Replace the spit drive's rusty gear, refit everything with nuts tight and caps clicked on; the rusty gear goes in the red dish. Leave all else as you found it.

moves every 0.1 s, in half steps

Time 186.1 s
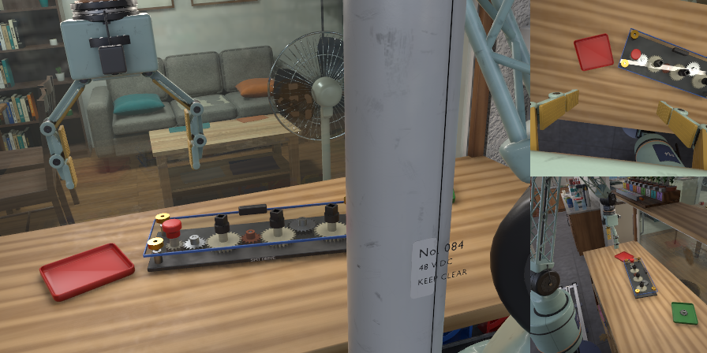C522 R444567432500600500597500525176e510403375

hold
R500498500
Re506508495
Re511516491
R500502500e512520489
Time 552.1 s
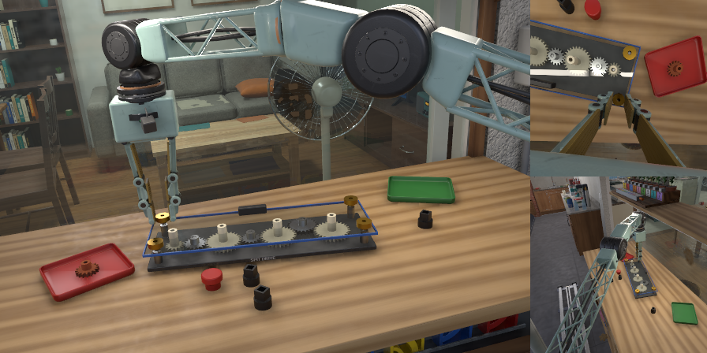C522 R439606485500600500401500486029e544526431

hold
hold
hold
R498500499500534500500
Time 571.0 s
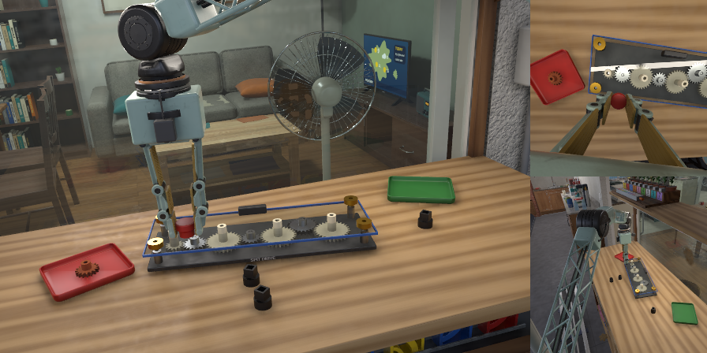C522 R455599456502600499600498505034e559486413

R450506572
R462510554
R480510530
R492512512
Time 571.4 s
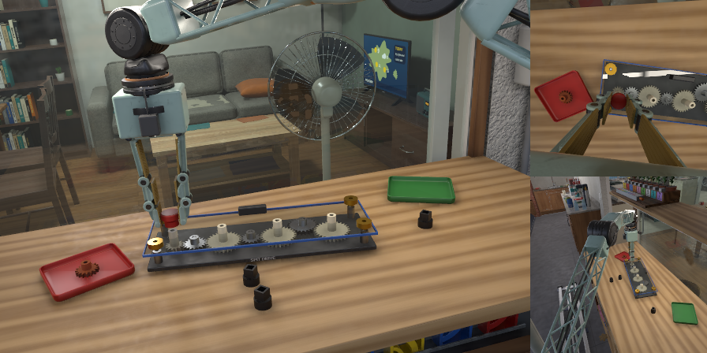C522 R447600468501600499600499505034e553500420

hold
R500504500
hold
hold
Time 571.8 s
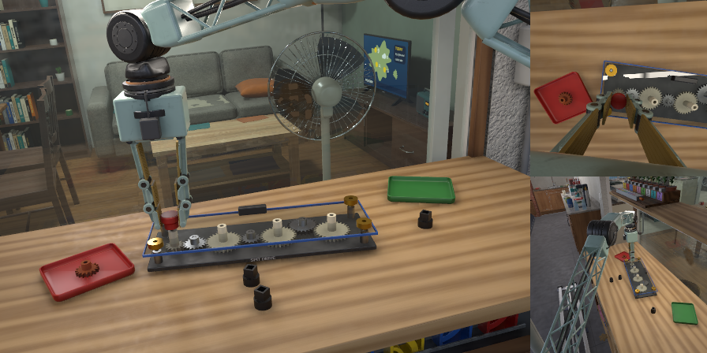C522 R447601468500600500600500505034e553499420

hold
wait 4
R500504500
R501506498
R500510500
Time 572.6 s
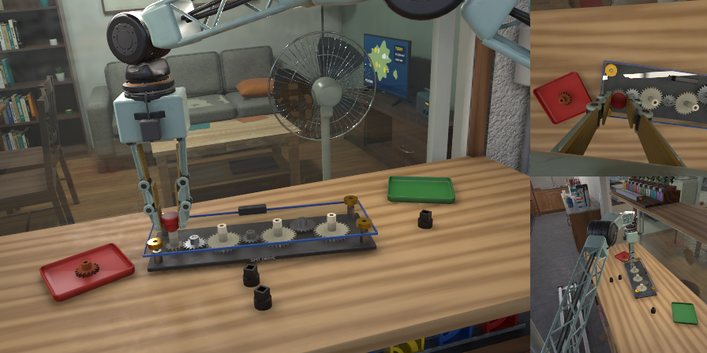C522 R447602468500600500600500505034e553499420

R500510500
R500510500
R500508500
hold
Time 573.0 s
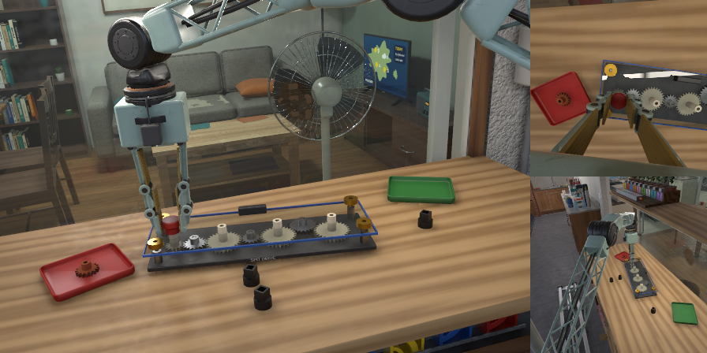C522 R447604468500600500600500505034e553500420

hold
hold
R500508500
R500516500
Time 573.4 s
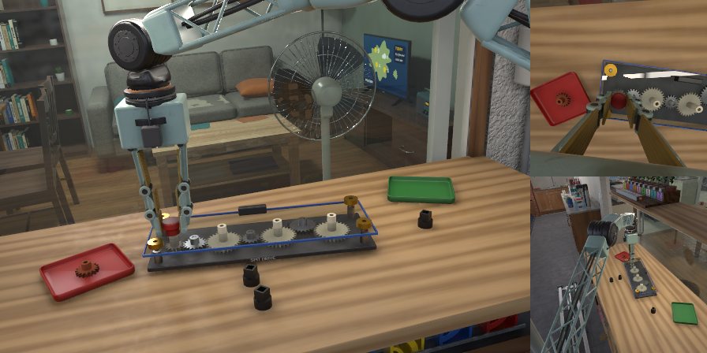C522 R447605468500600500600500505034e553500420

R500520500
R500516500
R500522500
R500526500
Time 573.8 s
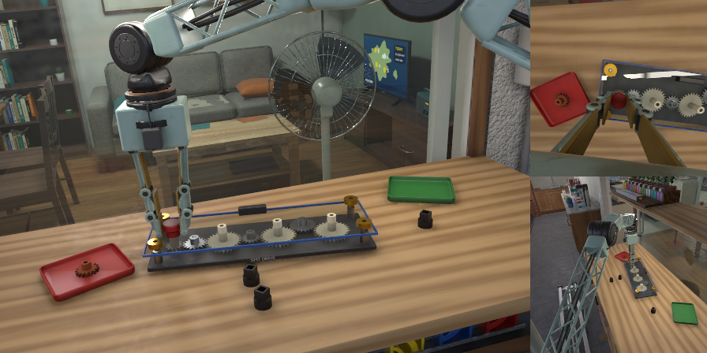C522 R447606468500600500600500505034e552500420

hold
hold
R500520500
R500514500
R500510500
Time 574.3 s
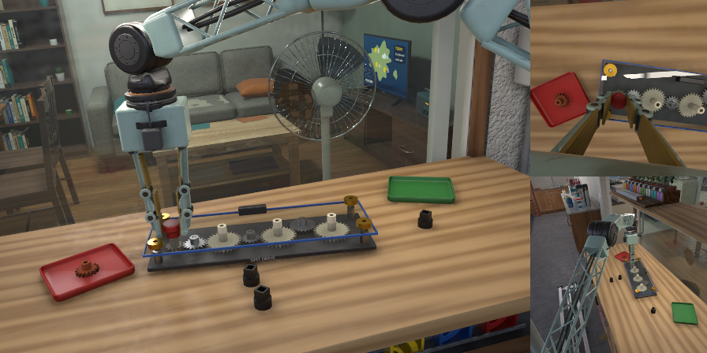C522 R447606468500600500600500505034e552500420

R500506500
R500504500
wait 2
R500504500500498500522
hold
R500504500500500500500
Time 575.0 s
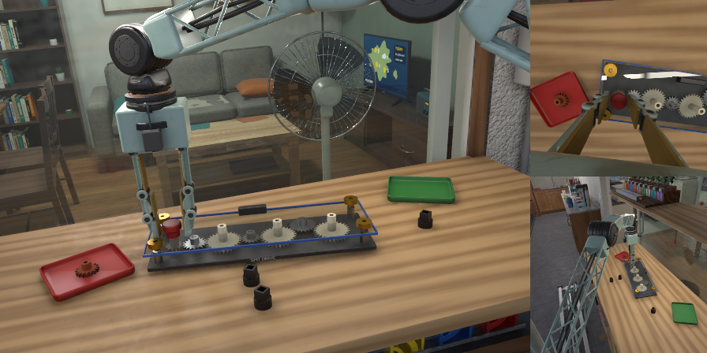C522 R447607468500600500600500506054e552500420

hold
hold
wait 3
R500488500
R500474500
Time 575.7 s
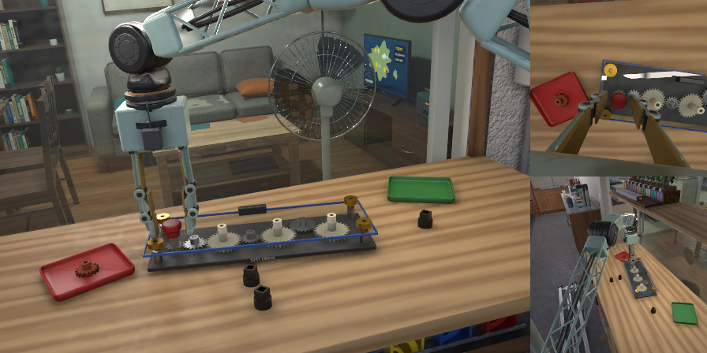C522 R447605468500600500600500506056e552500420

R500460500
R504458498500500500492
R521466483
R544476465
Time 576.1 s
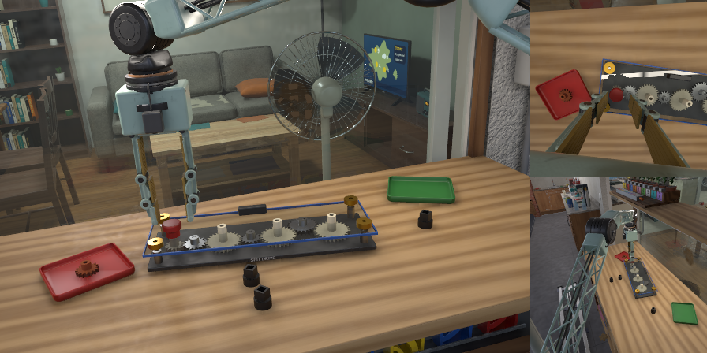C522 R450598466500600500600500506048e555496419

R564486449
R574492442
R579496438
R580496436
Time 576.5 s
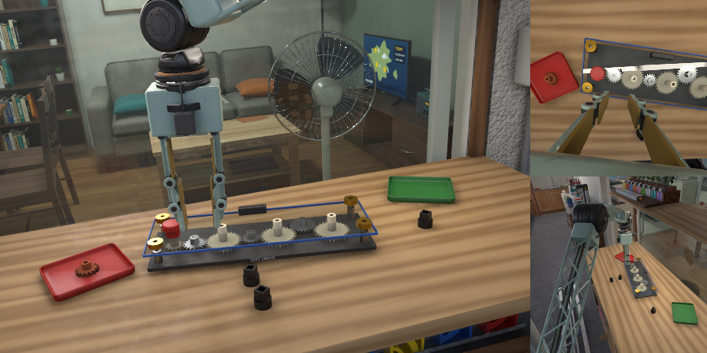C522 R465596454499600501600501506048e568476411

R580498436
R579502438
R571516442
R563532451
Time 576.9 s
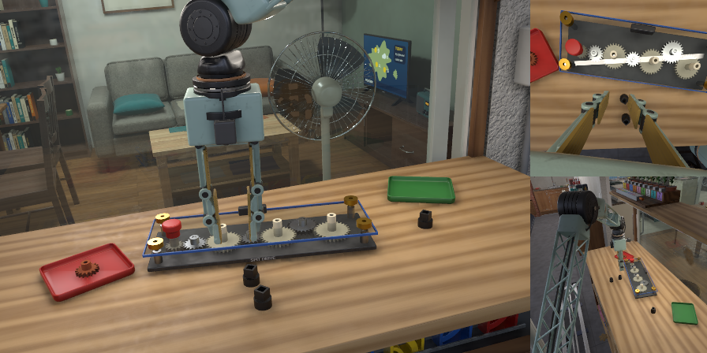C522 R482598441498600501600502506048e580461402

R539544468
R517546485
R505534496
R501518498
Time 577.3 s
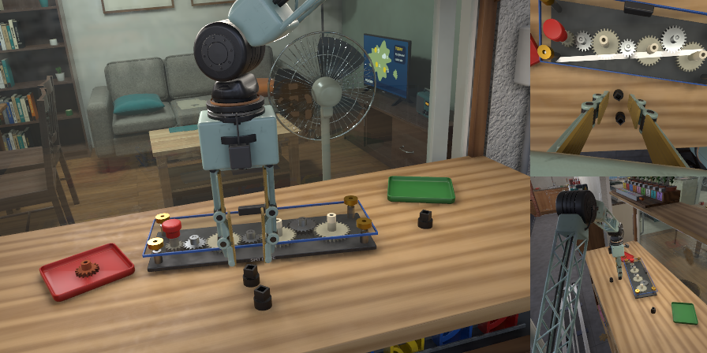C522 R486606438500600500600500506048e580461401

R500508500
hold
R499502502
hold
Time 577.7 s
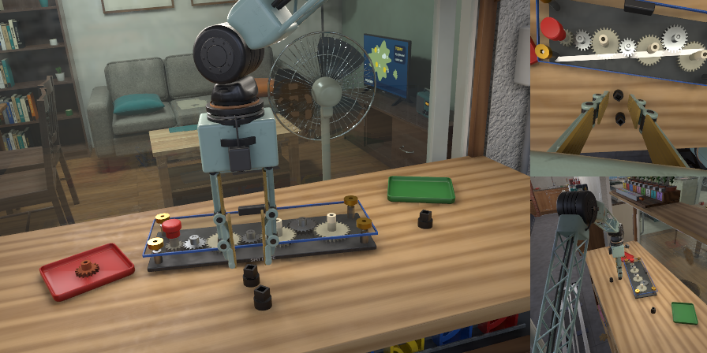C522 R485607438500600500600500506048e579461402

hold
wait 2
R500516500
R500532500
R498540499
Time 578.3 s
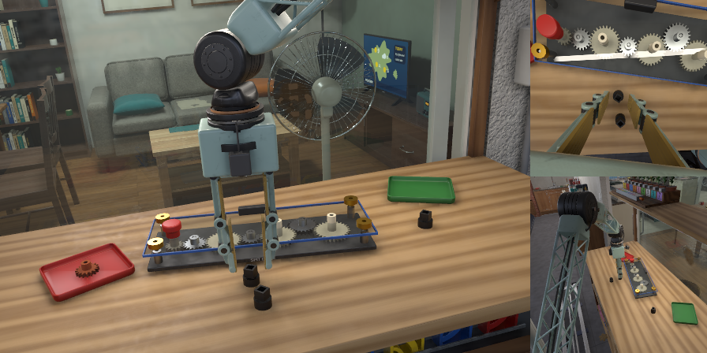C522 R485611438500600500600500506048e578463402

R500532500
R500524500
R500518500
R500510500
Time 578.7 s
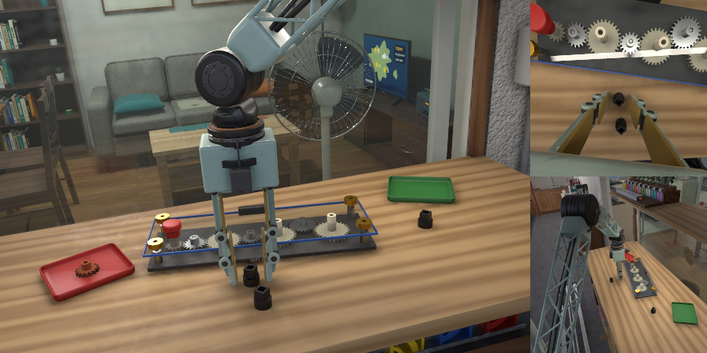C522 R485616438500600500600500506048e576465403

R500506500
hold
hold
R500500500500500500460
R500500500500500500460
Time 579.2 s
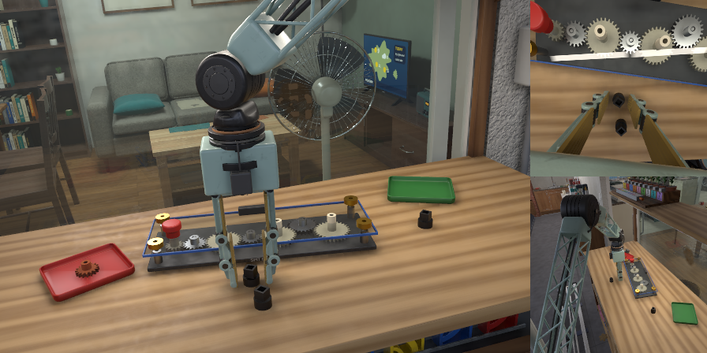C522 R485617438500600500600500506048e576465403

R500500500500500500460
hold
R500500500500500500462
hold
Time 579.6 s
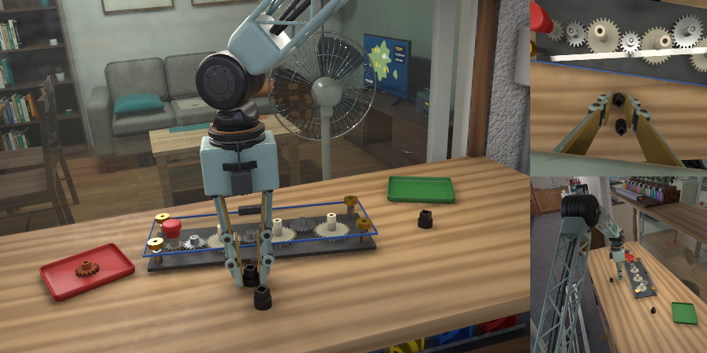C522 R485617438500600500600500506028e576465403

hold
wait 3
R500494500
R500484500
R499462504
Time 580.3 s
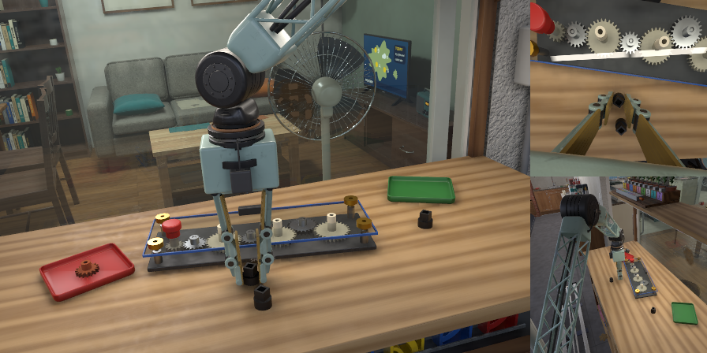C522 R485616438500600500600500506028e576465403

R495444514
R486434534
R474438555
R466458574
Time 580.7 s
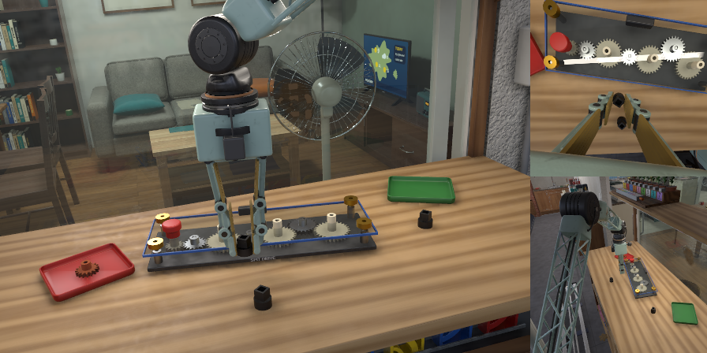C522 R483603445500600500600500506028e579463405

R460480586
R460498589
R464502584
R468504570
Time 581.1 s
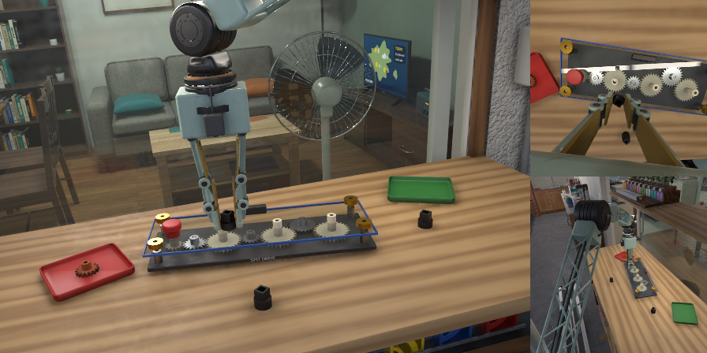C522 R475600462501600499600499506028e573473415

R476504552
R487506530
R495508511
R500508500
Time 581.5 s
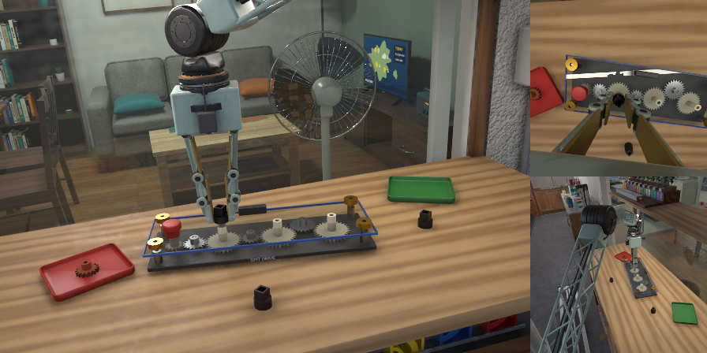C522 R471601470501600499600499506028e570477419

hold
hold
hold
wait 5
R498504499
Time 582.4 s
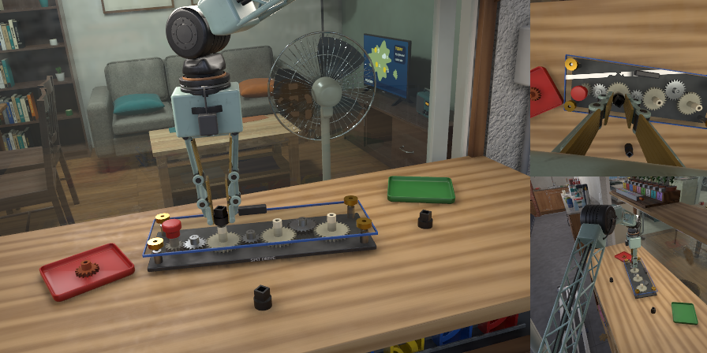C522 R471601469500600500600500506028e570477419

R498506499
R500512500
R500512500
R500514500
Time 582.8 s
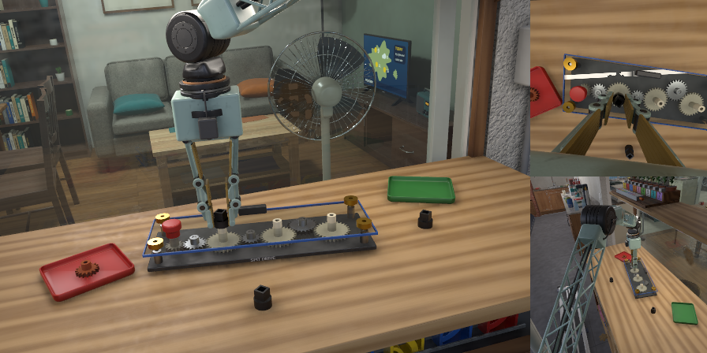C522 R471603469500600500600500506028e570478419

R500510500
R500508500
hold
hold
R500514500
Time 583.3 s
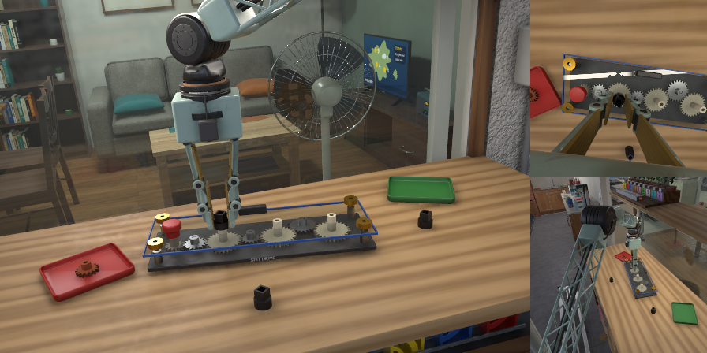C522 R471604469500600500600500506028e569478419

R500520500
R500526500
R500528500
R500530500
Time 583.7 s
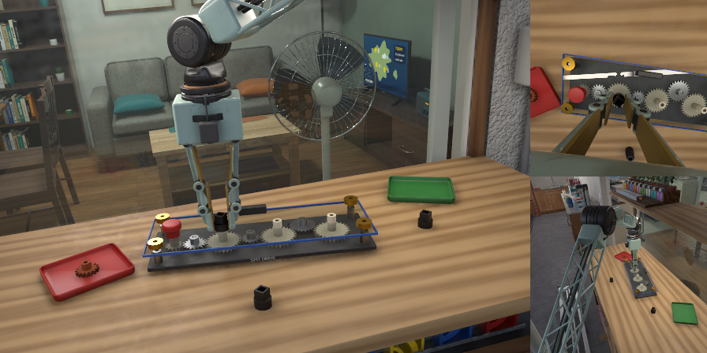C522 R471605469500600500600500506028e569478419

R500534500
hold
R500532500
R500528500
R500522500
R500516500
R500512500
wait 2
R500518500
R500524500
R500528500
R500534500
R500538500
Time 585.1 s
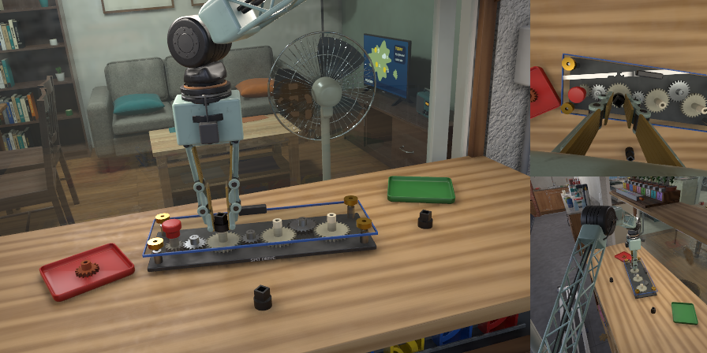C522 R471605469500600500600500506028e569478419

R500540500
R500536500
hold
R500524500
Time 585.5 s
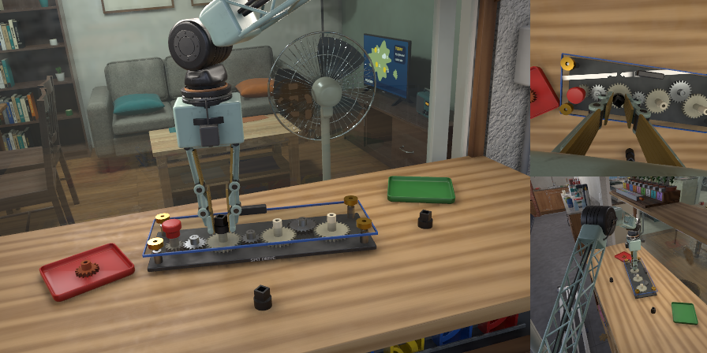C522 R471606469500600500600500506028e569479419

R500518500
R500510500
R500504500
R500502500
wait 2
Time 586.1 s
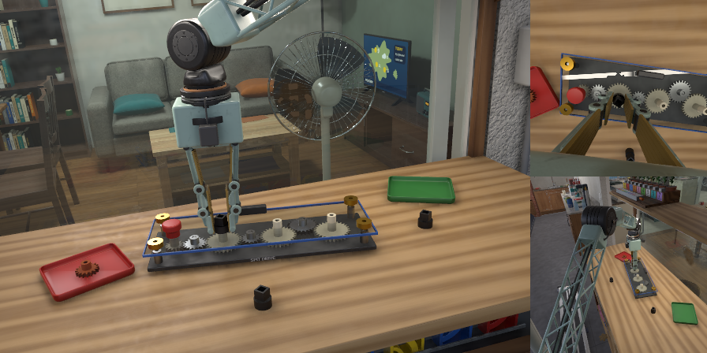C522 R471606470500600500600500506028e569479419

R500502500500500500520
hold
hold
hold
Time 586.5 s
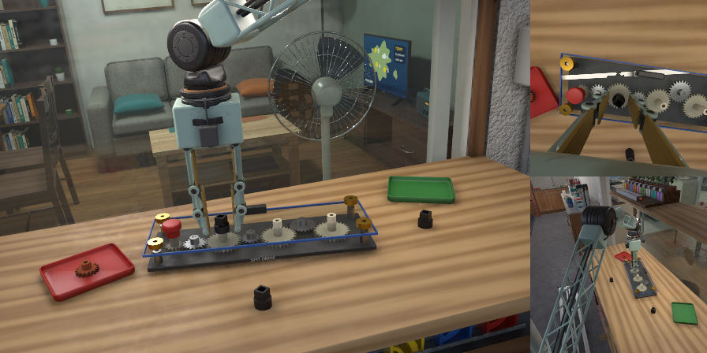C522 R471607469500600500600500506048e569479419

hold
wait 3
R500486500
R500472500
R501456498
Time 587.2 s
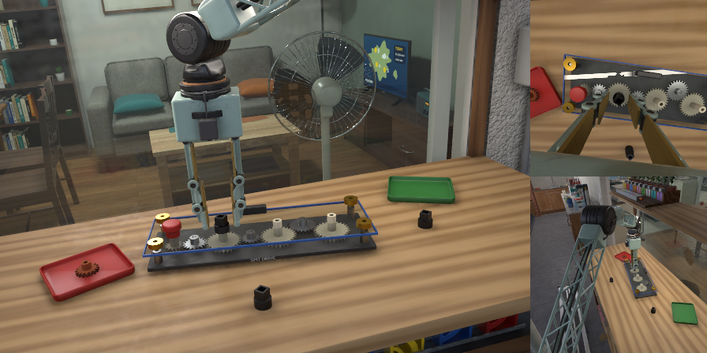C522 R471603469500600500600500506048e570478419

R503456495
R511460474
R520472446
R530486418
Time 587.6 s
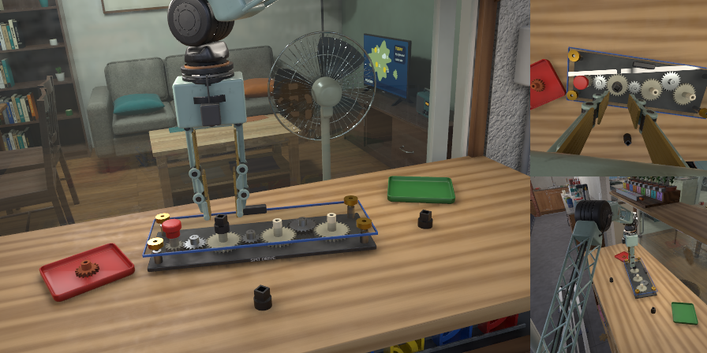C522 R474595462500600500600500506048e574472415

R536494406
R538498400
R540500399
R540500399
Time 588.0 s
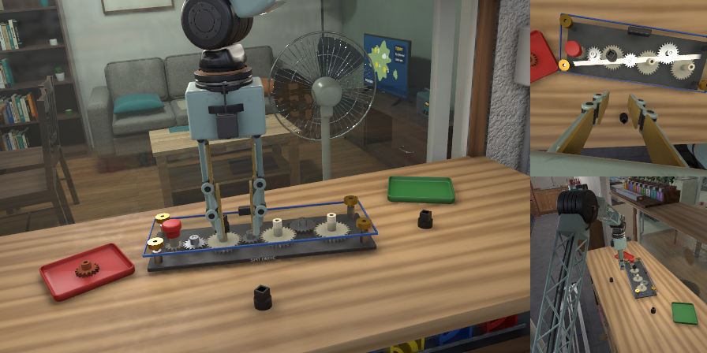C522 R483595441499600501600501506048e581460402

R539502401
R535516407
R530536421
R520550450
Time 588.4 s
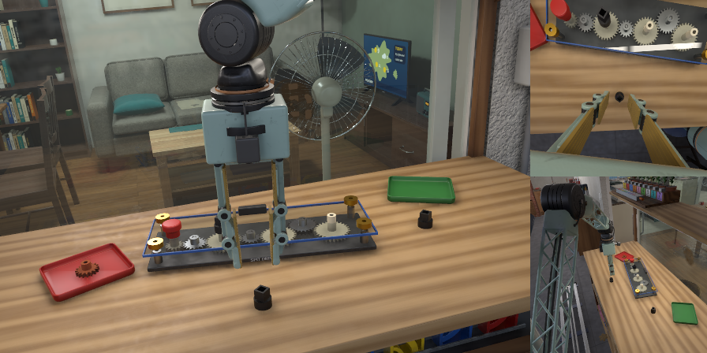C522 R490600423499600501600501506048e586454392

R509552477
R502538494
R500520500
R502508501
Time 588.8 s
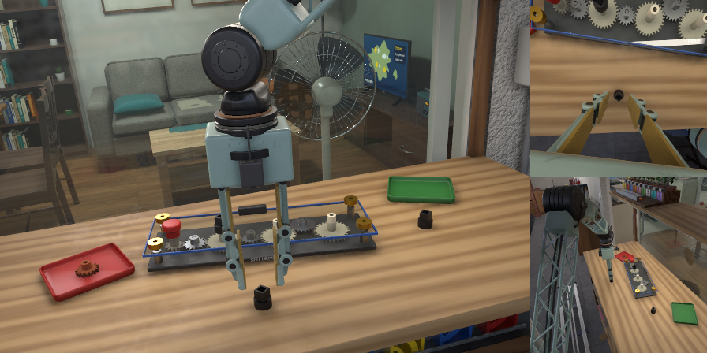C522 R490607421500600500600500506048e583456392

hold
R500502500
hold
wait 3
R500516500
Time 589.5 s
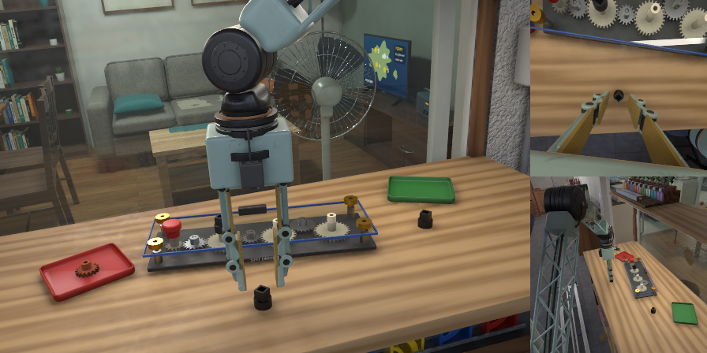C522 R490607421500600500600500506048e583456392

R500532500
R500540500
R500532500
R500524500
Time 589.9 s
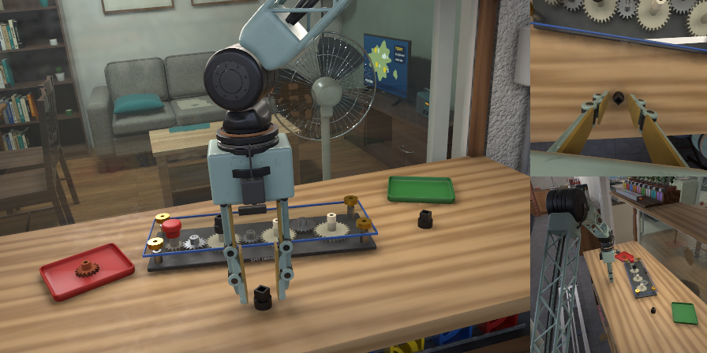C522 R490614421500600500600500506048e580459393

R500518500
R500510500
R500506500
hold
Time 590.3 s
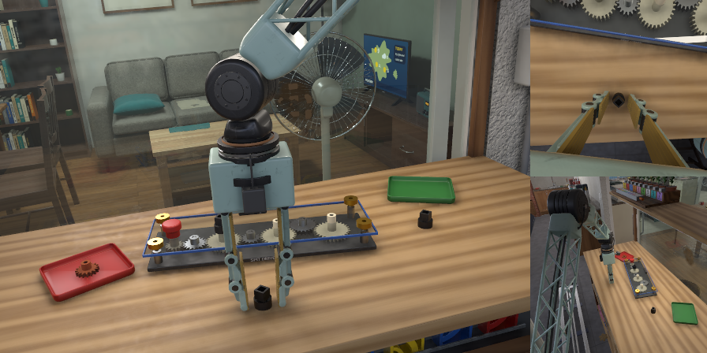C522 R490617421500600500600500506048e579459394

R500502500500500500460
R500500500500500500460
R500500500500500500460
R500500500500500500460
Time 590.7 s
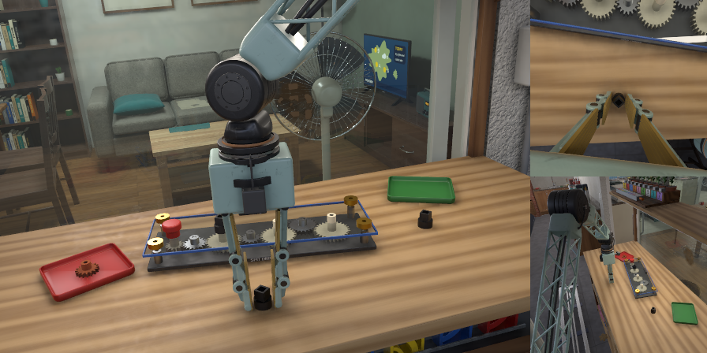C522 R490617421500600500600500506029e579460394

R500500500500500500471
hold
hold
hold
R500494500
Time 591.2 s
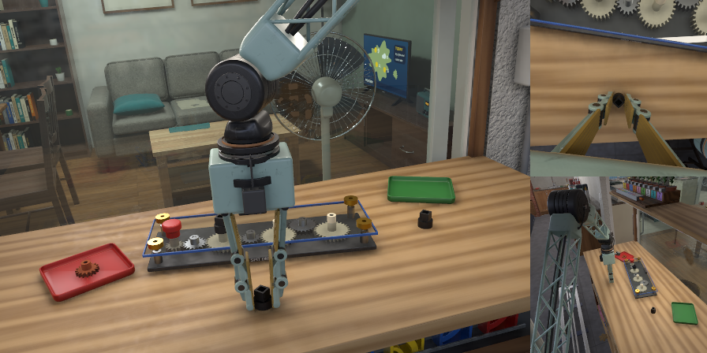C522 R490617421500600500600500506028e579460394

R500484500
R501458506
R502436518
R508428545
